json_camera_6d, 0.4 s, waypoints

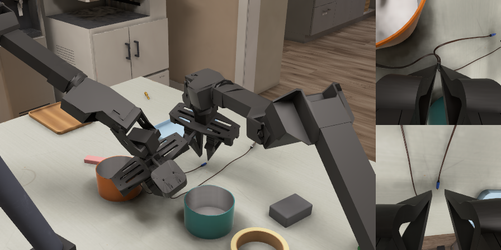R 39 62 930, 8 71 70, -83 -34 44, 20. L -41 134 829, 30 70 65, 79 -56 24, 5. Camera 512, 0 -89 -45
{"right": {"position": [0.039, 0.062, 0.930], "rotation": [-0.550, 0.619, -0.560, -0.831, -0.340, 0.440], "gripper": 0.020}, "left": {"position": [-0.041, 0.134, 0.829], "rotation": [-0.530, -0.439, 0.725, 0.791, -0.564, 0.237], "gripper": 0.005}}

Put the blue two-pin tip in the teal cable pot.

{"right": {"position": [0.036, 0.079, 0.937], "rotation": [-0.553, 0.623, -0.553, -0.827, -0.333, 0.453], "gripper": 0.020}, "left": {"position": [-0.041, 0.134, 0.829], "rotation": [-0.532, -0.438, 0.725, 0.791, -0.564, 0.239], "gripper": 0.003}}
